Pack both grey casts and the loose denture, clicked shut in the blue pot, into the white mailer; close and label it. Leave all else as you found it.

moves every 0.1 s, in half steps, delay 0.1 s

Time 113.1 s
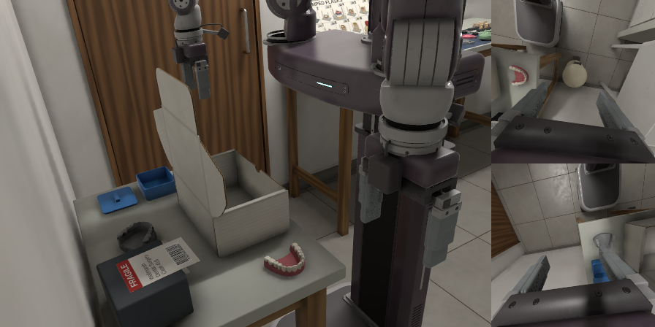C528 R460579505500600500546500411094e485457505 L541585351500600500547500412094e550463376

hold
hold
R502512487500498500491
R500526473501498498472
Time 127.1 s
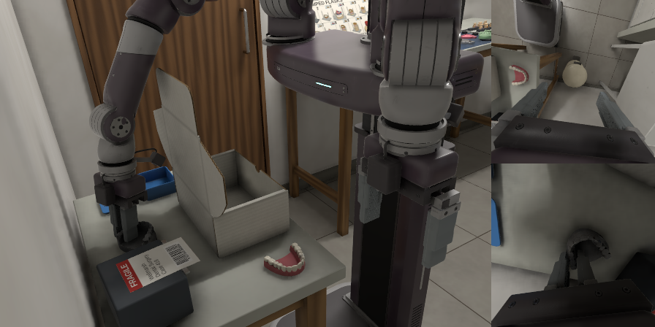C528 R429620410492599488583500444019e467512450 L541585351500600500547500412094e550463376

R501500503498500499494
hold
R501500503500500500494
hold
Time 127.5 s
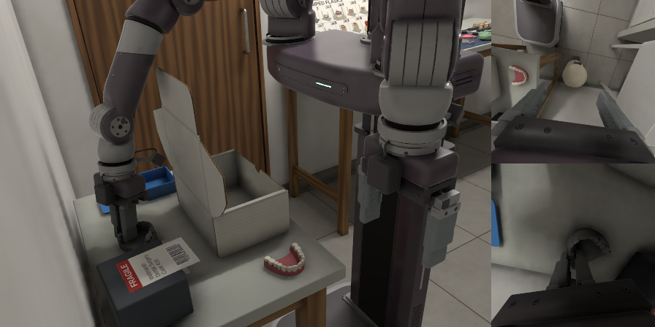C528 R429620410492599488583500444015e467512450 L541585351500600500547500412094e550463376

hold
R500480504
R499458506
R492428516
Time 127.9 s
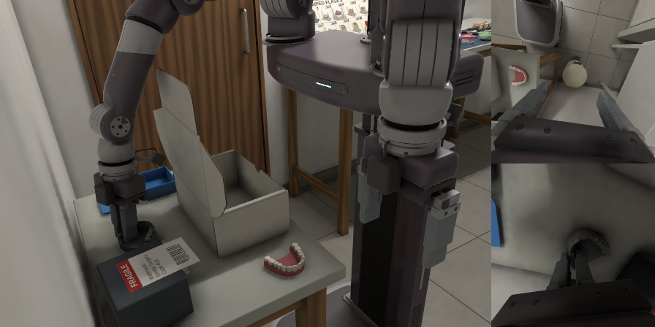C528 R429619410492599488583500444015e467511450 L541585351500600500547500412094e550463376

R488412534
R479410554
R471420570501502498500
R466434581
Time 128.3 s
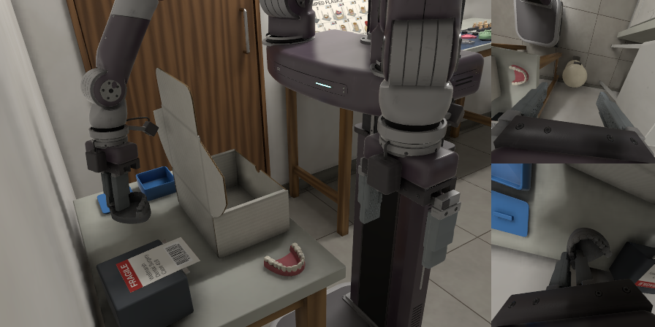C528 R426603417492599488583500444015e467496456 L541585351500600500547500412094e550463376

R463442587500502500500
R463450591
R463454595502502501500
R470458601503504499500
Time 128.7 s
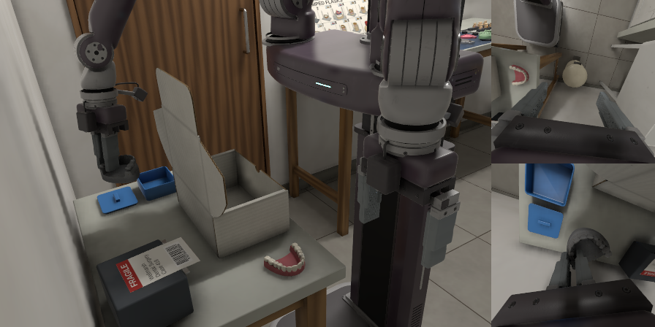C528 R419591434492599487582500443015e465485468 L541585351500600500547500412094e550463376

R479460603501504498500
R495462604500506500500
R512466604502508501500
R535472599502510501500
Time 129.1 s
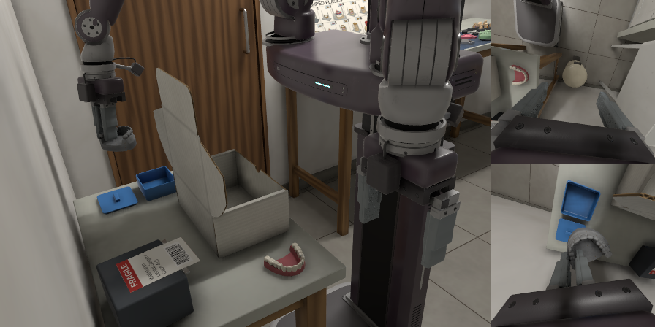C528 R416583455492599488581499441015e465476481 L541585351500600500547500412094e550463376

R557478589501514498500
R578486573501516498500e536452535 Le497500501
R592494553501518498500
R600502519501526498500
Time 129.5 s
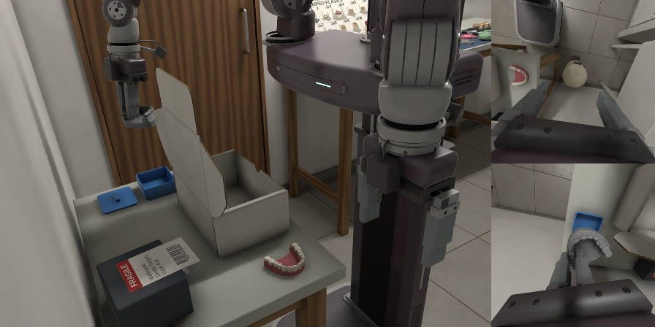C528 R427578473490599489575500434015e472466490 L541585351500600500547500412094e550463376

R602508487501534498500
R596512457501538498500
R587514439501538498500
R577516428499538497500
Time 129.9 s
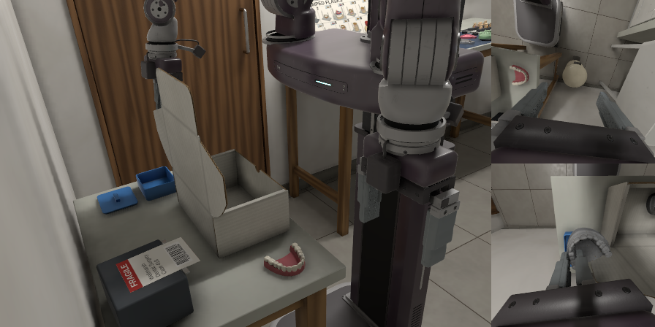C528 R447580471488599492558500418015e481461487 L541585351500600500547500412094e550463376

R569516420498536499500
R567518415498538499500
R567520415498538499500
R564520413498538499500
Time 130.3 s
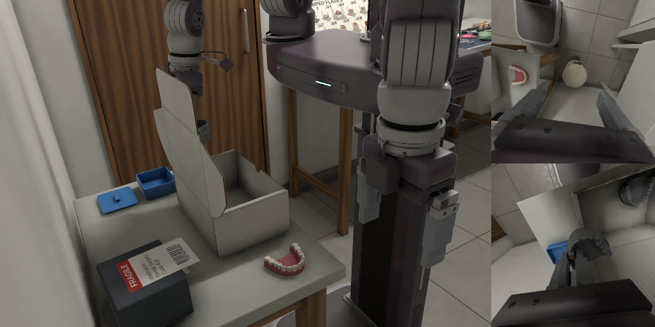C528 R460584454486599496533501406015e489463475 L541585351500600500547500412094e550463376

R558520410498536499500
R554520411496536498500
R548518414496534498500
R539514432498528499500
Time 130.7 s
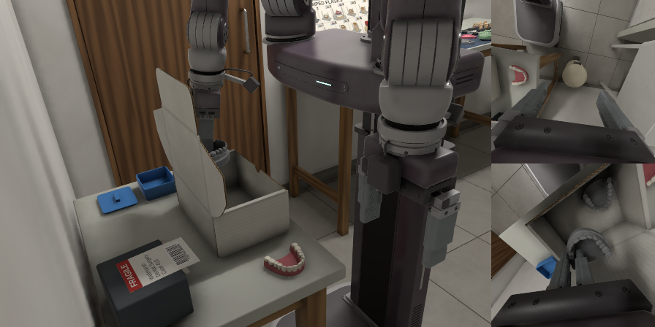C528 R472588435485599500507501400015e497470463 L541585351500600500547500412094e550463376

R528508451498520499500
R514504476
R506500492
hold
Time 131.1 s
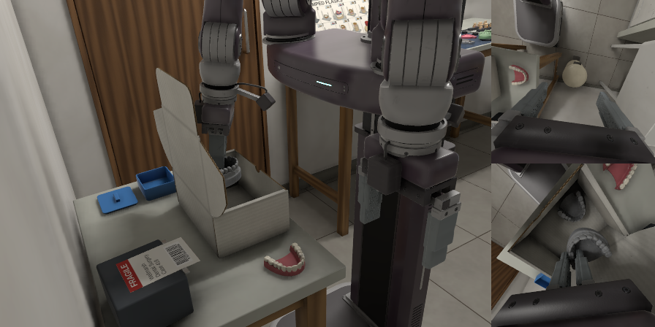C528 R478591424486599502492500400015e501475456 L541585351500600500547500412094e550463376

hold
R497516501500504500500
R495538497500510500500
R491562496498510499500
